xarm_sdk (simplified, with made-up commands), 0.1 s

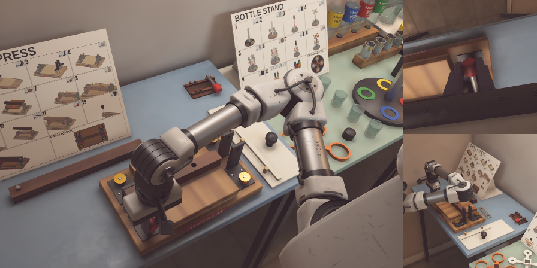R 521 196 881, 0 0 -100, -6 100 0, 23. Base. Camera 145 398 1666, 53 -41 -74, -50 -86 12
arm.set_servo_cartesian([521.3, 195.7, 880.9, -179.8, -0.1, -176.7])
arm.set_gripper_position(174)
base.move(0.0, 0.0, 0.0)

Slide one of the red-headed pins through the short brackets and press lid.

arm.set_servo_cartesian([526.8, 196.2, 880.9, -179.8, -0.1, -176.6])
arm.set_gripper_position(0)
